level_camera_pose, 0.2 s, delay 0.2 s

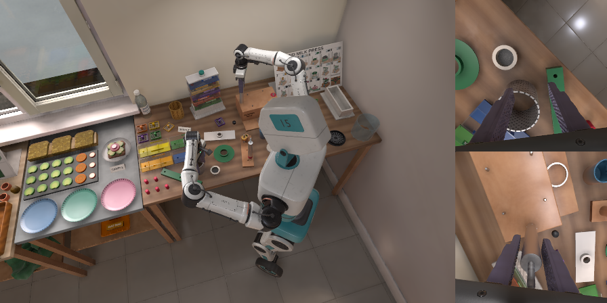R 21 1159 1199, 0 100 0, -19 0 -98, 36. L -217 1263 730, 0 100 0, -37 0 -93, 57. Base. Camera 1391, -5 84 54, 100 5 0
R505790550500600500481500402036 L446816433500600500463500407057 B500500500

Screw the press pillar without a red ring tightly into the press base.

R505790550500600500558500418036
